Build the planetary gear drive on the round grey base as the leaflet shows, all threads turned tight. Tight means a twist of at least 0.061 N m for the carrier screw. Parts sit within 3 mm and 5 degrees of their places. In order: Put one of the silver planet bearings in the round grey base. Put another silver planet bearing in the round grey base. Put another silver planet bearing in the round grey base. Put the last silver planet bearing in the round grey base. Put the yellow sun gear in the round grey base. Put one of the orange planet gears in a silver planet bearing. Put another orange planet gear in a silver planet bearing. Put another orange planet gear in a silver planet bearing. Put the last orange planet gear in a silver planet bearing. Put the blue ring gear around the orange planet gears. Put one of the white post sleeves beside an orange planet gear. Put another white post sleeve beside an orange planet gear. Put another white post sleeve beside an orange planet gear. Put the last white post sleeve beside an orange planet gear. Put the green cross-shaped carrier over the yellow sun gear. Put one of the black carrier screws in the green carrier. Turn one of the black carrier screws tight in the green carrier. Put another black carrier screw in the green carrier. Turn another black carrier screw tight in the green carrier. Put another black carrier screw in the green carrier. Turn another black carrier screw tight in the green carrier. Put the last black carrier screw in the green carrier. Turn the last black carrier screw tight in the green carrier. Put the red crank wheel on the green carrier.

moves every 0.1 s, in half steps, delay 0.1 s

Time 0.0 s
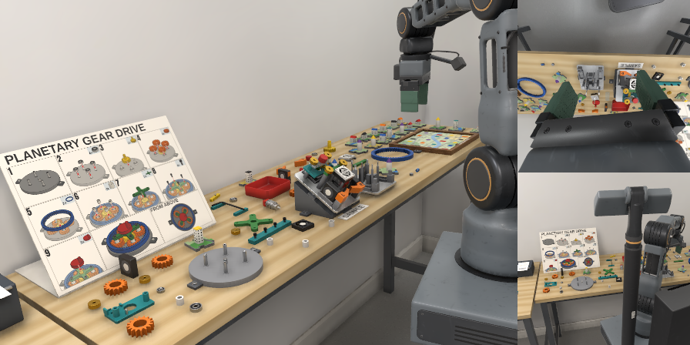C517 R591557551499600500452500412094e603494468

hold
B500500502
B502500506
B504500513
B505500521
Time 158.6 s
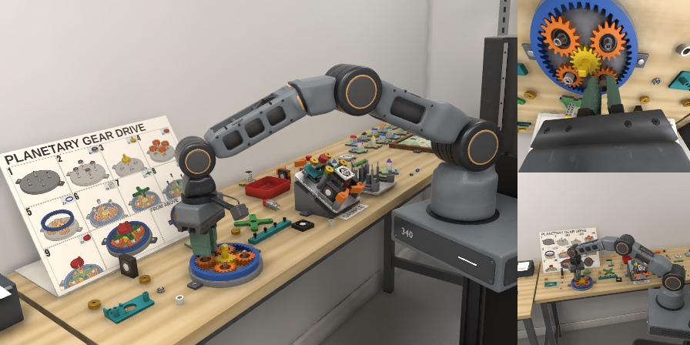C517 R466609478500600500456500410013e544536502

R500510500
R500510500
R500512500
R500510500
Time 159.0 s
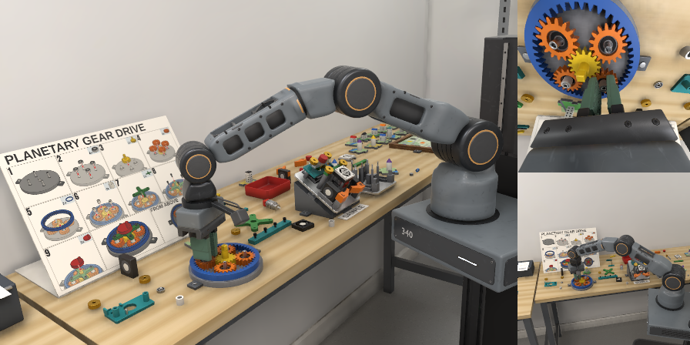C517 R466611478500600500456500410013e544537501

hold
hold
R500504500500500500510
R500504500500500500507
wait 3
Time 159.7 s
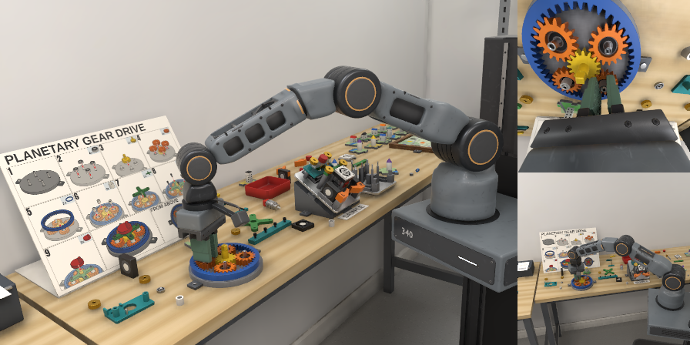C517 R466612478499600500456500410013e544537501

hold
hold
hold
R500492500
R500482500
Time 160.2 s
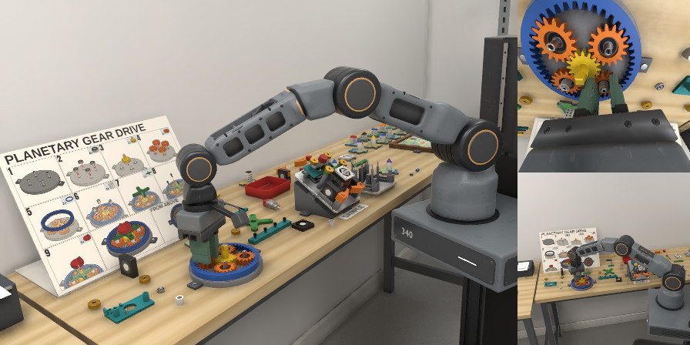C517 R466612478500600500456500410020e543537501

R500468500
R503456503500498500500
R522448516500484500500
R546452531500470498500
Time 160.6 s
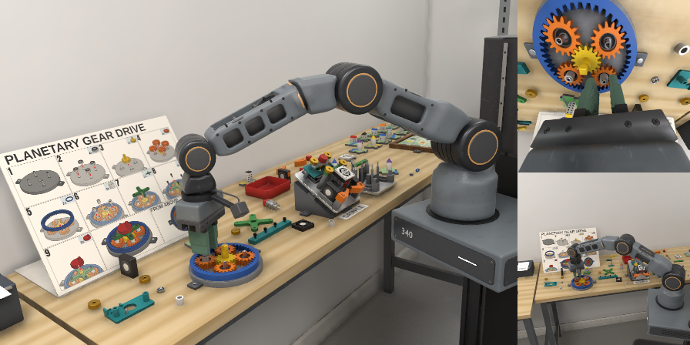C517 R467606479499600500457500410020e545534502

R567470543500464498500
R577490551500462500500
R581498554500462500500
R581498554502462500503
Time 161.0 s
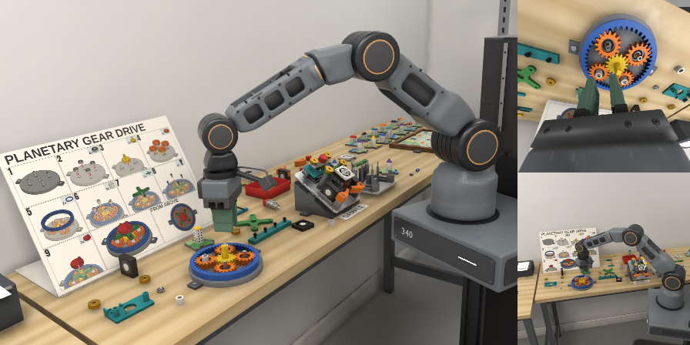C517 R480600487500600500481500402020e555518507

R581500554502462498500
R583500553500462498500
R581500554500462498500
R581498552502462500500
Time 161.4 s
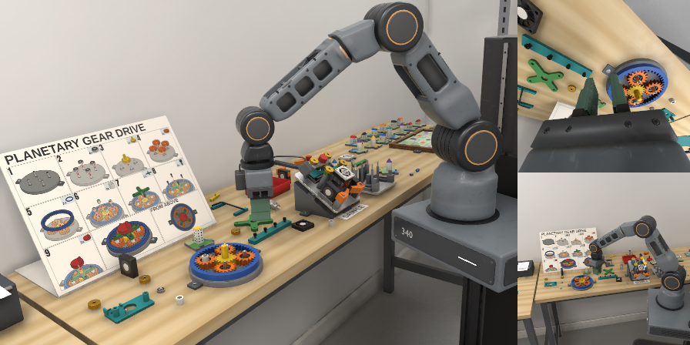C517 R498600499500600500510500400023e569506513

R581498552502464500500
R581498554500464498500
R582500556500462498500
R581500554500462498500
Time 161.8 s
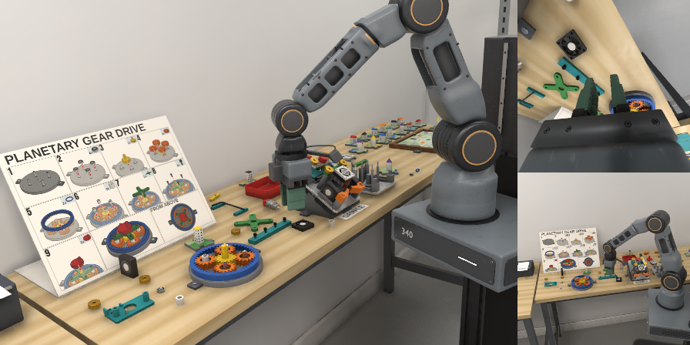C517 R516599511500600500537500407023e583499518

R579502552502464500500
R572508548502466500500
R548518532500474498500
R522526516500486498500
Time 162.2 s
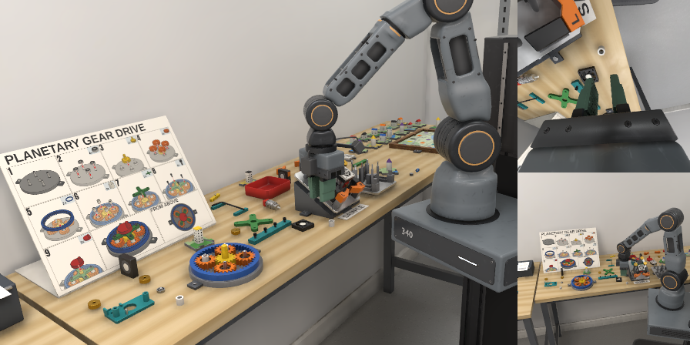C517 R533600522499600500561500421023e596495521

R505518505502494500500
hold
R500500498
hold
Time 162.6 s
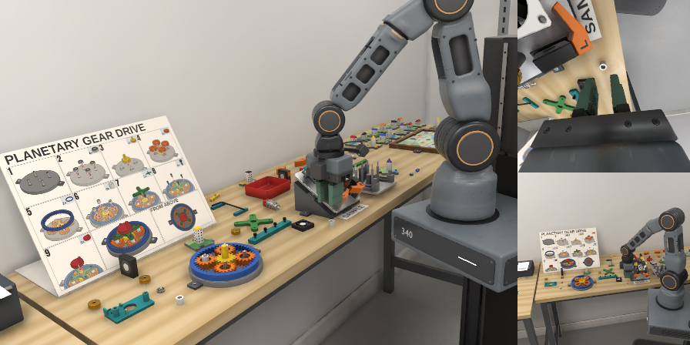C517 R536604524500600500567500425023e596495521

hold
hold
R500512502
R500528502
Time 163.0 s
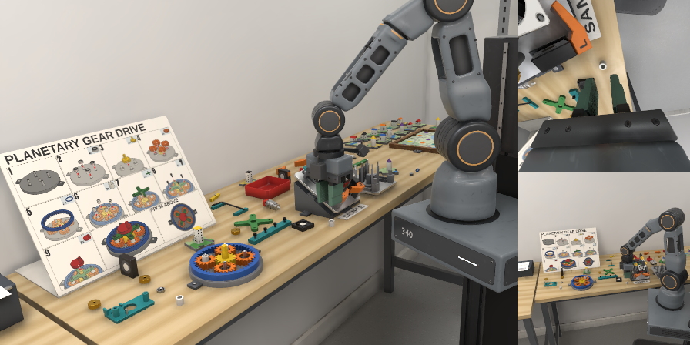C517 R536604524500600500567500425023e596495521

R500542502
R500548502
R500532502
R502512502
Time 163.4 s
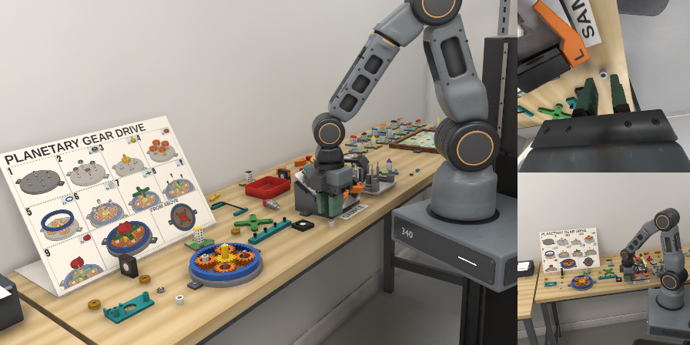C517 R536612524500600500566500425023e589497522

hold
hold
R500504500
R500510500
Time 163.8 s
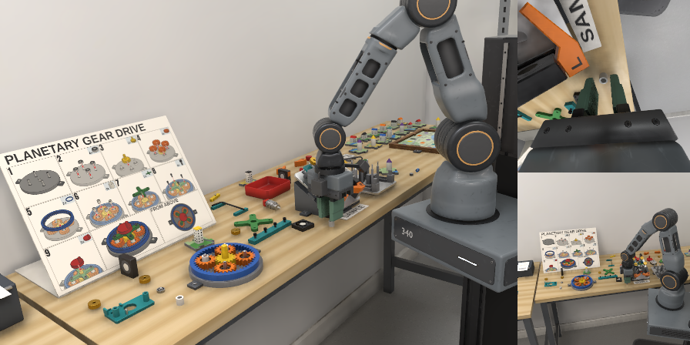C517 R536614524500600500566500425023e588497522

R502514500
R502514502
R502510502
R500506500
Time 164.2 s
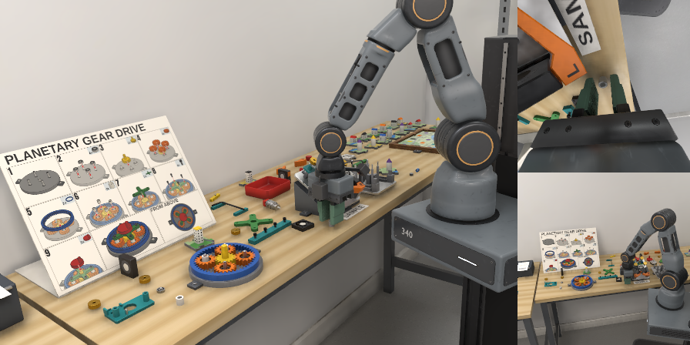C517 R536616524500600500566500425023e585498522

hold
hold
R500500500500500500483
hold
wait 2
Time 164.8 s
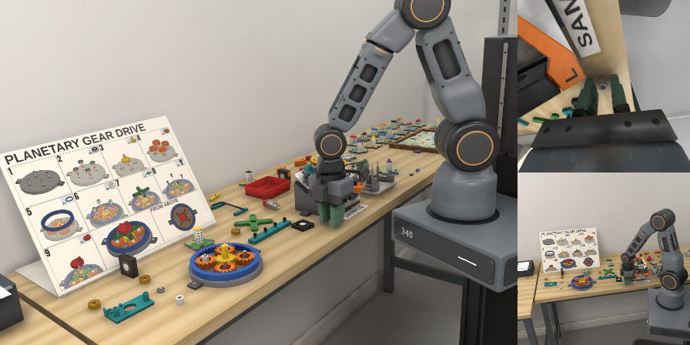C517 R536617524500600501566501425023e585498522

hold
hold
hold
hold
R500494500
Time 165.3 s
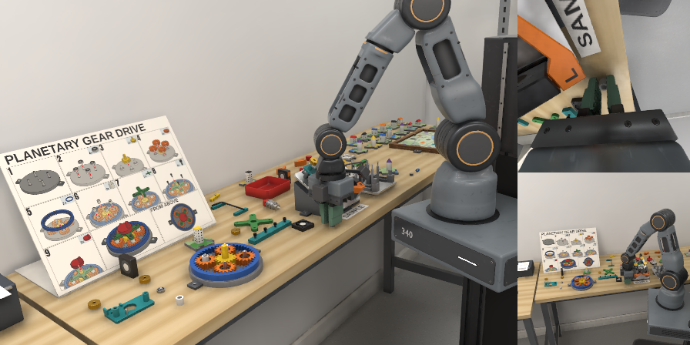C517 R537617524500600501566500425013e585498522

R500486500
R500476500
R498464498
R490440492
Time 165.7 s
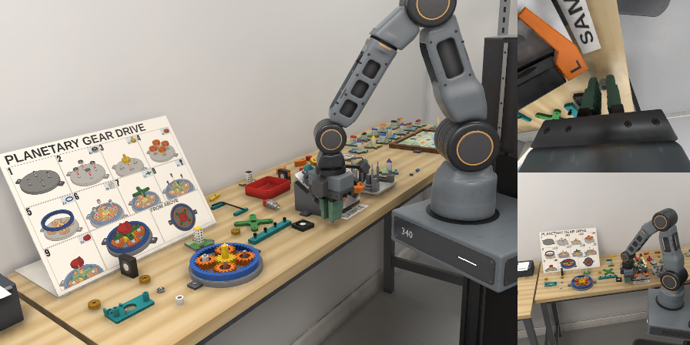C517 R537613524500600500566501425013e587497522

R480422484
R462432465
R443456447
R430482435
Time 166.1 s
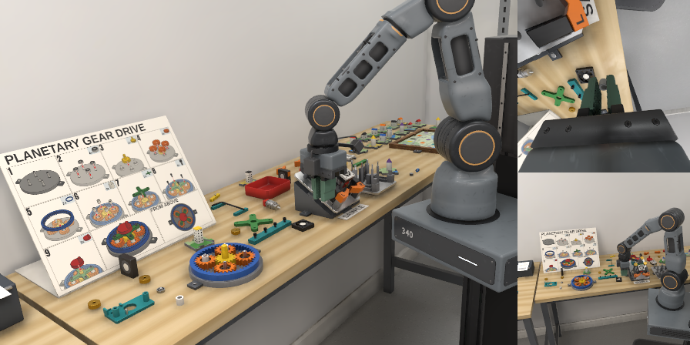C517 R530599519500600501566501425013e596495521

R428496432
R426500432
R426502432
R426502432
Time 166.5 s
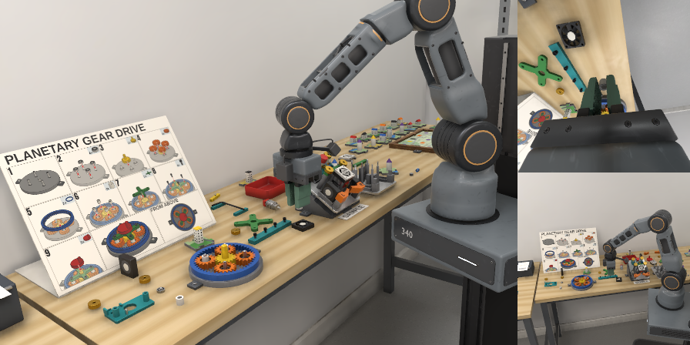C517 R514597504500600501566500425013e584499517

R426502432
R426502432
R428502432
R428502432
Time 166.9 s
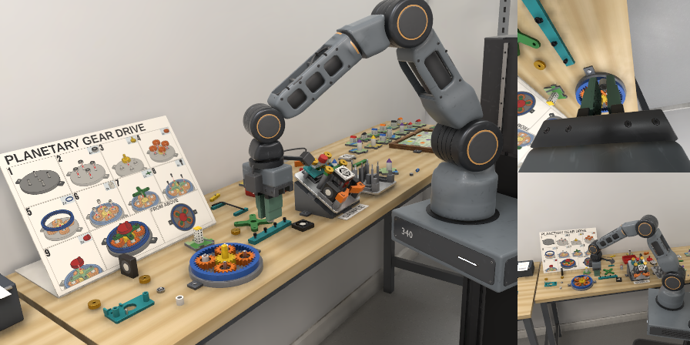C517 R498597489500600501567500425013e571506510

R426502432
R426504432
R431510437
R446530452
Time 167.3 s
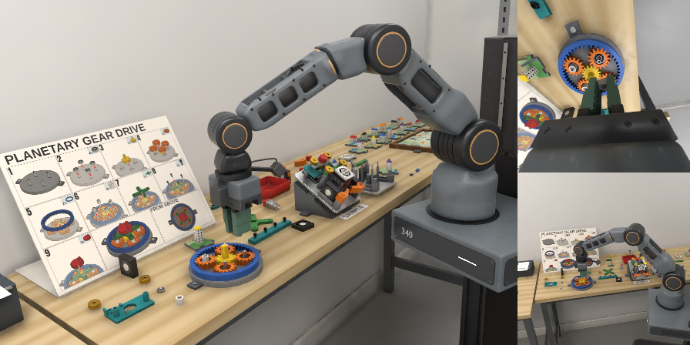C517 R483598474501600501567500425013e558517502

R464548469
R482542485
R495524497
R500508502
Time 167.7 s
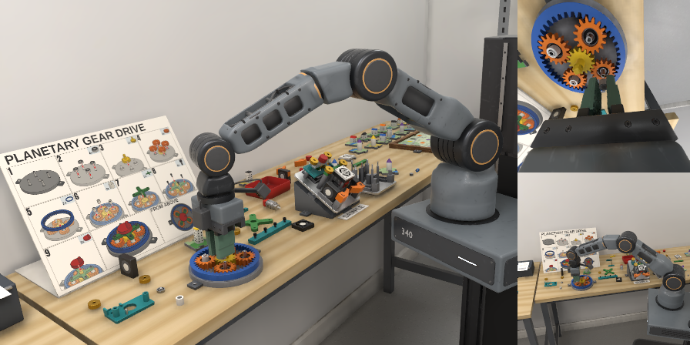C517 R476606468500600500567500425013e550528498

R500504502
hold
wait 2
R502504502
R502508502
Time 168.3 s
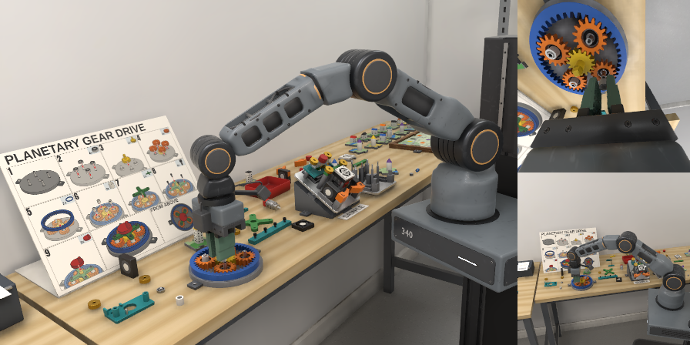C517 R476606469500600500567500425013e550529498

R502510502
R500512502
R500512500
R500516500
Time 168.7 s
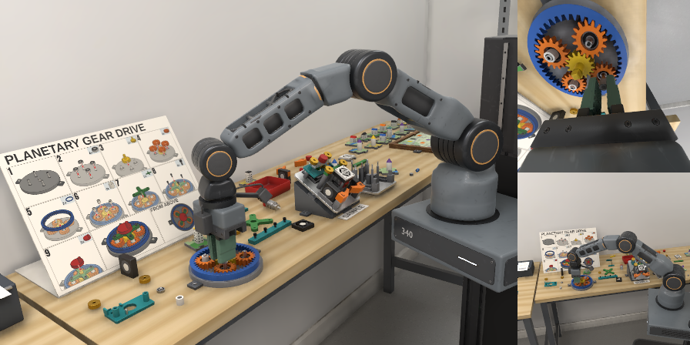C517 R476608469500600500567500425013e550529498

R500500500
hold
hold
hold
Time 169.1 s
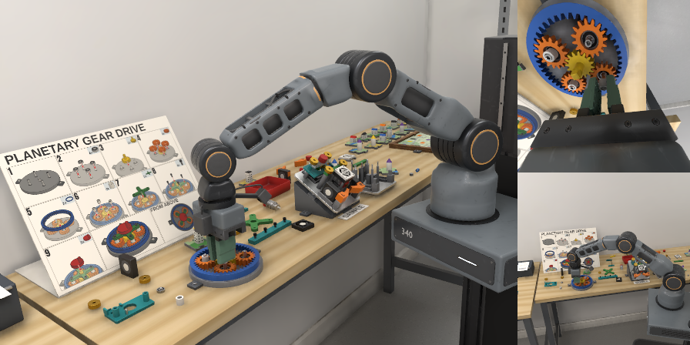C517 R476608469500600500567500425013e550529497

hold
hold
R500494502
R500490502
hold
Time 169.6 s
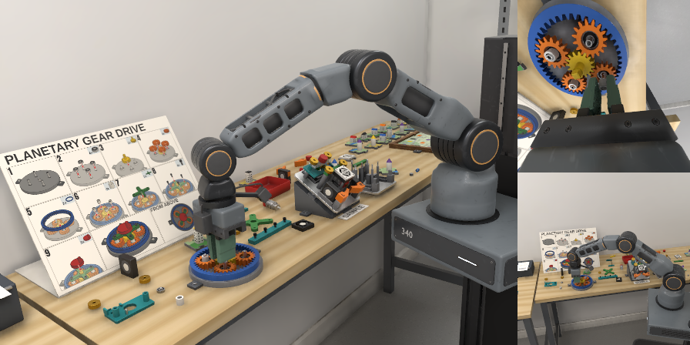C517 R476607469500600500567500425013e550529498

hold
hold
R502500500
R502502502498500500500
R502506502
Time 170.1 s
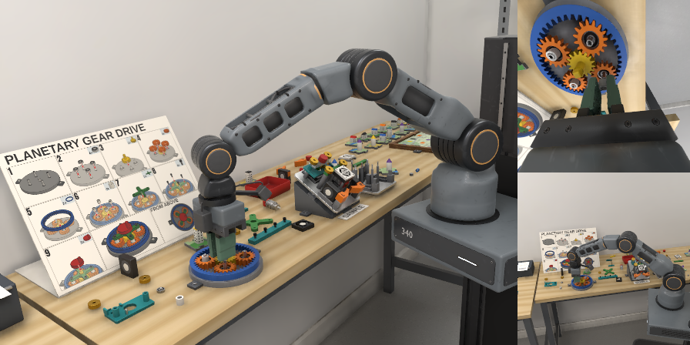C517 R476607469500600500567500425013e550528498

R502508502
R500510500
R500512500
R500518500
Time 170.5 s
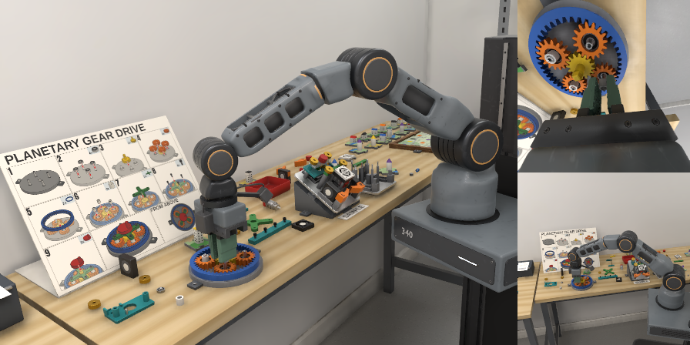C517 R477608469499600499567500425013e550528498

R500500500
R500500500
hold
hold
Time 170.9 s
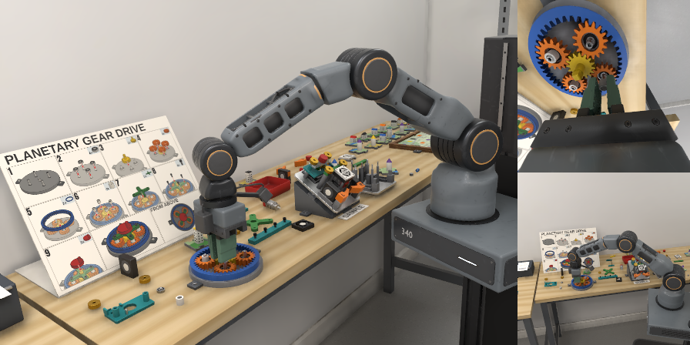C517 R477608469500600499567500425013e550528498

hold
hold
R502500500
R502502500502500500500
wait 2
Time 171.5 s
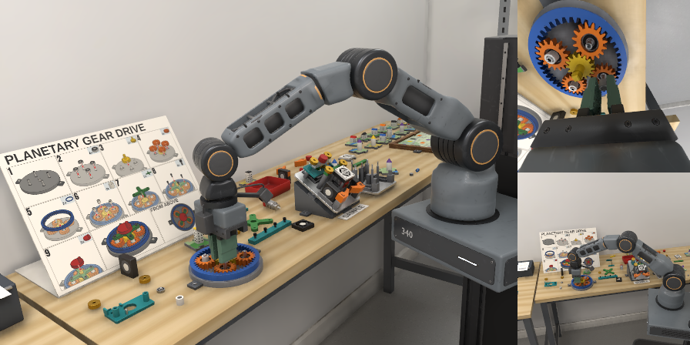C517 R477608469500600500567500425013e550528498

hold
hold
R500504500
hold
R500506500
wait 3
R500506502
hold
R502506500
R502506498
hold
R500506500
R498506500
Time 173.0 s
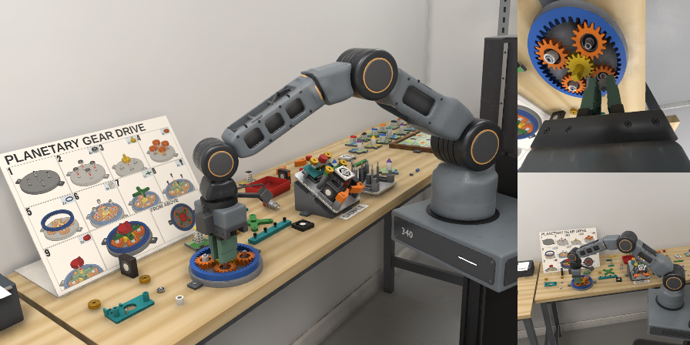C517 R477608469500600500567500425013e550528498

hold
R497506503
R497504505
R499504504
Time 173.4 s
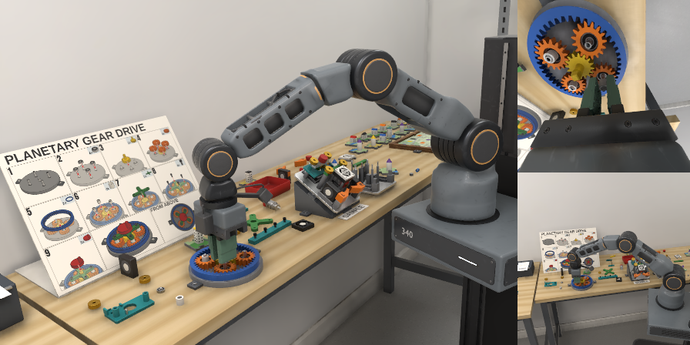C517 R477608469500600500567500425013e550529498

R502504502
hold
hold
R500502500
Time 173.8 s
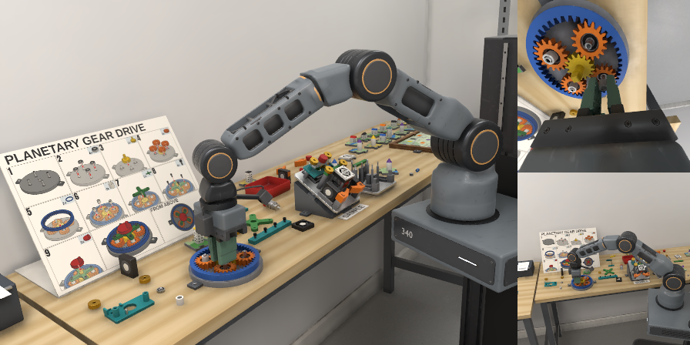C517 R477609469500600500567500425013e550529498

R500504500
R500506500
R500506500
R500506500498500500500
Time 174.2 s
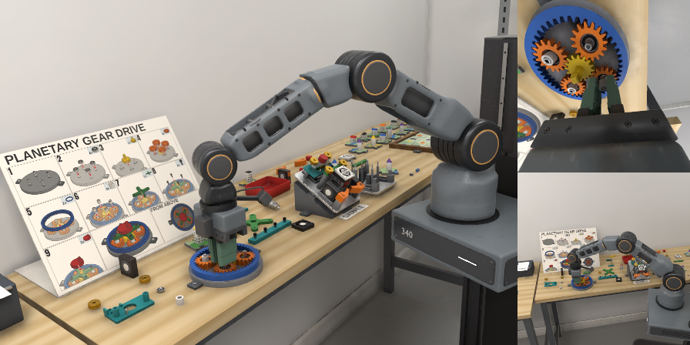C517 R477610469500600500567500425013e550529498

hold
R500508500
hold
R500506500
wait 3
R500500500
hold
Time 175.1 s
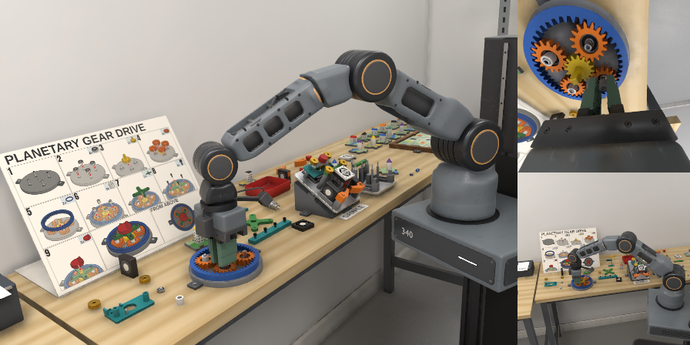C517 R477610469500600499567500425013e550529498

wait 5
R500502500
R500508500
R500512500
R500516500502500500500
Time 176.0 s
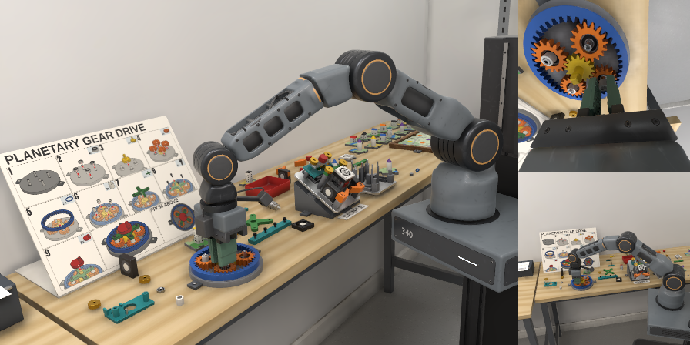C517 R477610469500600499567500425013e550529498

R500518500
hold
hold
R498500498500500500510
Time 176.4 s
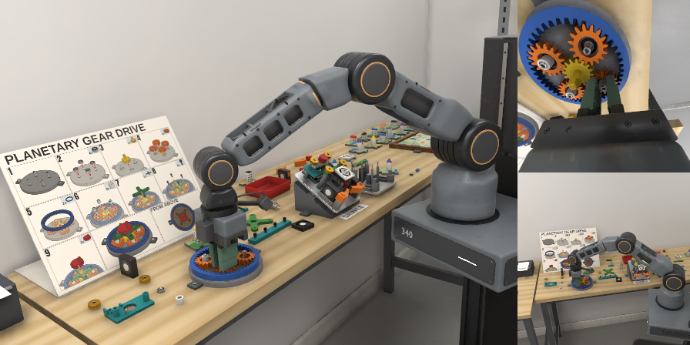C517 R477612469500600500567500425013e549530497

R498500498500500500507
hold
hold
hold
hold
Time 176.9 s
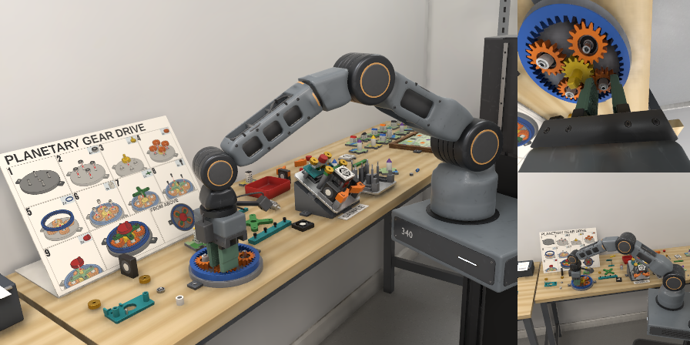C517 R476612469500600500567500425020e549530497

hold
hold
R500488502
R500472500
R500450500
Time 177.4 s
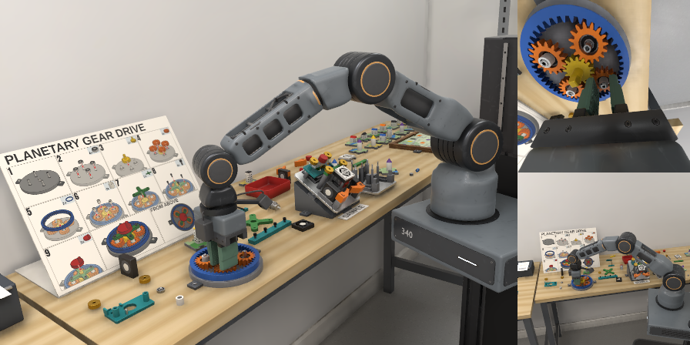C517 R476610469500600500567500425020e549530497

R500436500
R500446500
R500464500
R500484500
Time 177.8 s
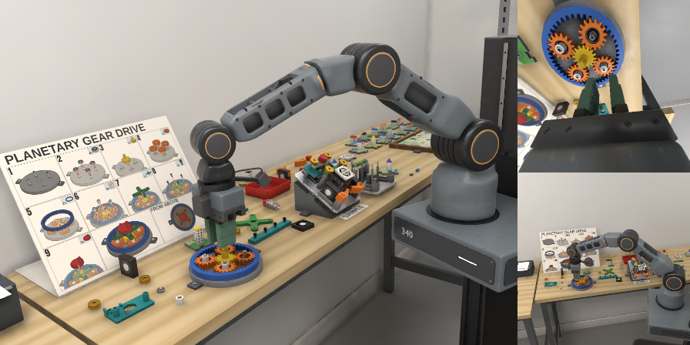C517 R477599469500600500567500425020e552526498

hold
R500500500
R500500500
B501500501
B507500511
B517500528
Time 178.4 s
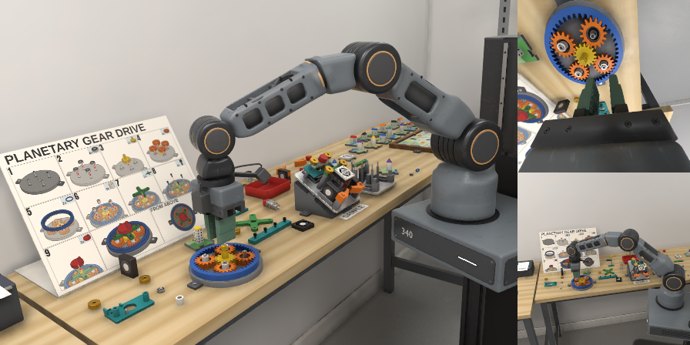C517 R476597469500600500567500426020e552525498

R499502496 B527501547
B533502558
R501500496 B532502557
B526501544
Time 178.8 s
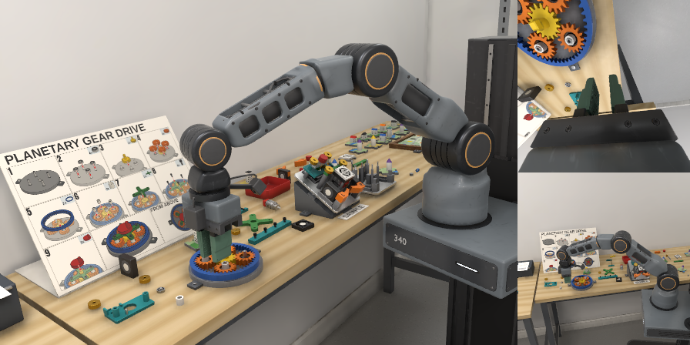C517 R476598447500600500575500434020e547525485

B516501526
R500498504
R498498506
hold
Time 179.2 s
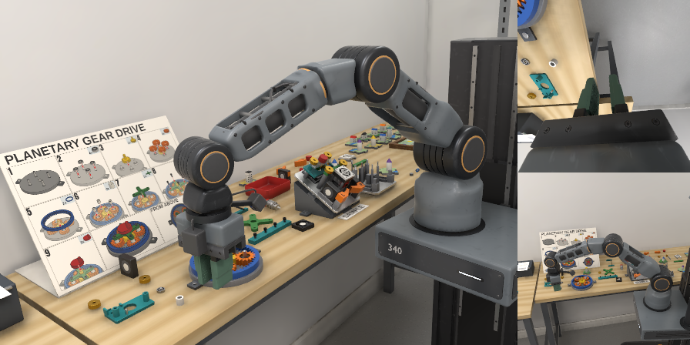C517 R477598429500600500581500441020e545525474

hold
hold
hold
hold
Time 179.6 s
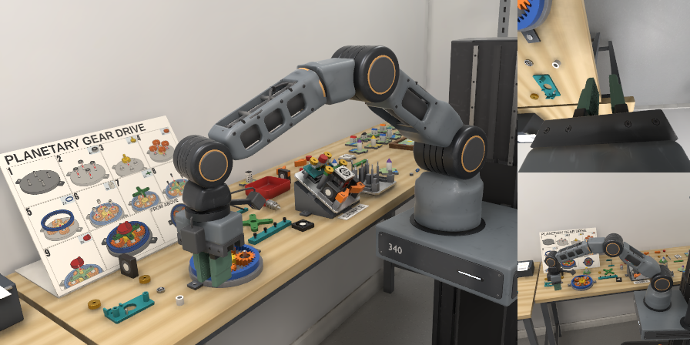C517 R477597430500600500581500441020e545525475

R492500508
R480500518
R462500536
R449500549500500500503
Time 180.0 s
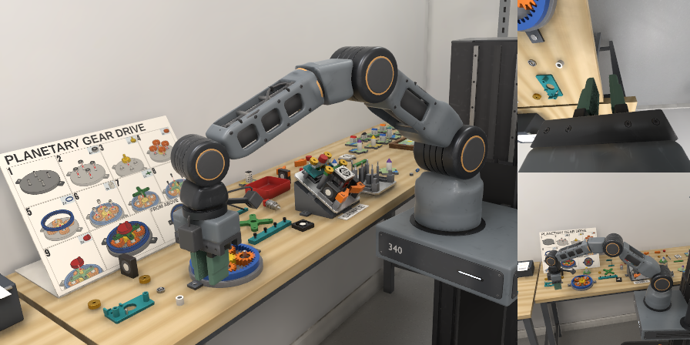C517 R475597432500600500581500441020e543526475

R439504559
R437510559
R449530549
R466550532
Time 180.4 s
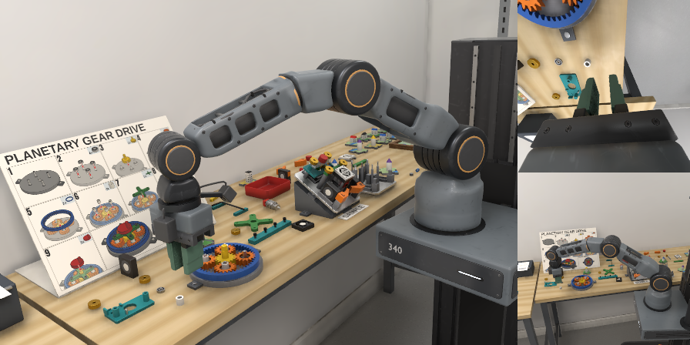C517 R462598444500600500581500441023e536532480

R482548516
R494532506
R500514500
hold
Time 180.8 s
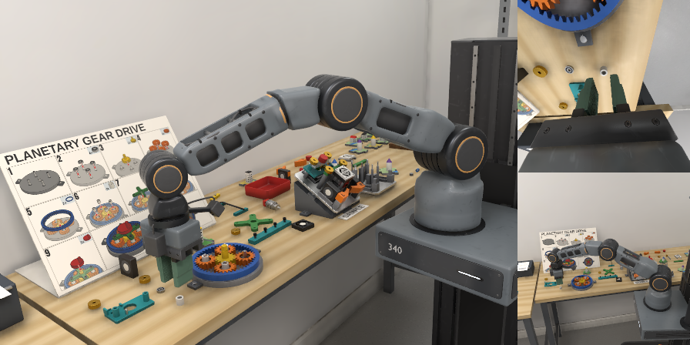C517 R457607448500600500581500441023e532538481

hold
hold
R500508500
R500518500
R500530502
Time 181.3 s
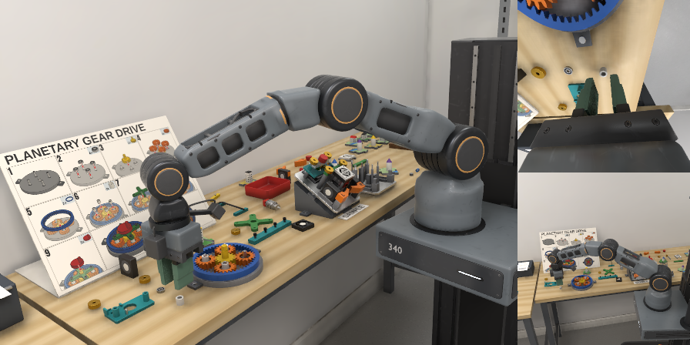C517 R457608448500600500581500441023e532538481

R500536502
R500532500
R500522500
R500512500
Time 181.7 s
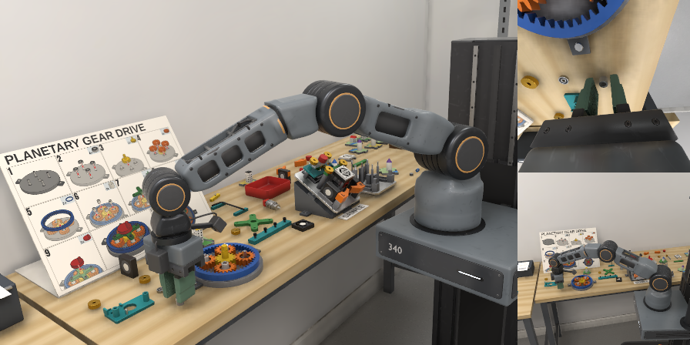C517 R457615448500600500581500441023e531541481

R500506500
hold
R500500500500500500483
hold
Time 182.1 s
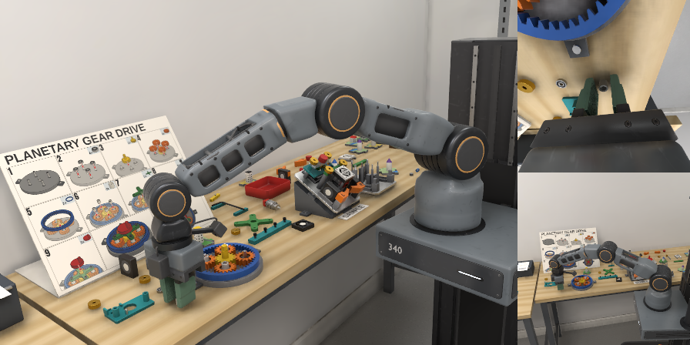C517 R457617448500600500581500441023e531542480

hold
hold
hold
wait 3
R500494500
